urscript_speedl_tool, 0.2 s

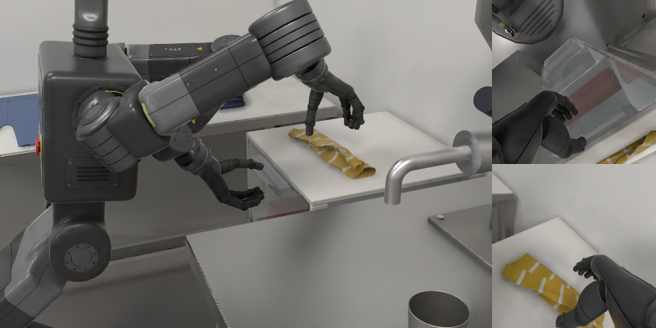R 167 466 1226, -2 100 3, 88 0 47, 86, tips 15 -4 124, 21 98 126, 4 97 125, -13 98 122, -28 98 106. L 5 567 1177, 94 11 32, 10 -99 3, 42, tips 15 -18 125, 21 -75 125, 4 -75 126, -12 -76 122, -28 -78 109. Base. Camera 749, -1 41 91, 100 3 0

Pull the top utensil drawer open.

speedl(in_tool([-0.012, 0.002, 0.094, 0.00, 0.01, -0.05]), a=5) # right
rq_move(53) # right
set_thumb([0.000, 0.027, -0.001]) # right
set_index([0.000, -0.020, 0.000]) # right
set_middle([-0.002, -0.028, 0.001]) # right
set_ring([-0.001, -0.021, -0.004]) # right
set_little([0.000, -0.018, 0.009]) # right
speedl(in_tool([0.000, 0.000, 0.004, 0.00, 0.00, 0.00]), a=5) # left
rq_move(173) # left
set_thumb([0.000, -0.029, 0.000]) # left
set_index([0.001, 0.025, -0.001]) # left
set_middle([0.000, 0.030, 0.000]) # left
set_ring([0.000, 0.025, 0.000]) # left
set_little([0.001, 0.030, -0.001]) # left
set_base([0.000, 0.000, 0.00])
